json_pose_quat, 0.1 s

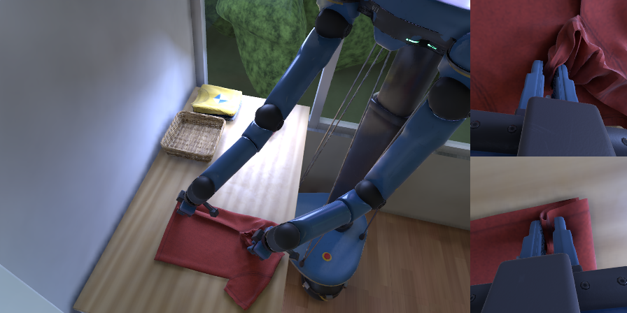R 695 -165 23, 23 -38 -89, -74 -66 9, 16. L 552 98 24, 14 -41 -90, -91 -40 4, 16. Base. Camera 883 456 1036, -37 -55 -75, -85 52 3
{"right": {"position": [0.695, -0.165, 0.023], "rotation": [0.133, 0.892, -0.389, 0.189], "gripper": 0.016}, "left": {"position": [0.552, 0.098, 0.024], "rotation": [0.137, 0.819, -0.529, 0.176], "gripper": 0.016}, "base": [0.000, 0.000, 0.000]}

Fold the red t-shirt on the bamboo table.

{"right": {"position": [0.697, -0.163, 0.023], "rotation": [0.127, 0.893, -0.388, 0.191]}, "left": {"position": [0.555, 0.099, 0.024]}}
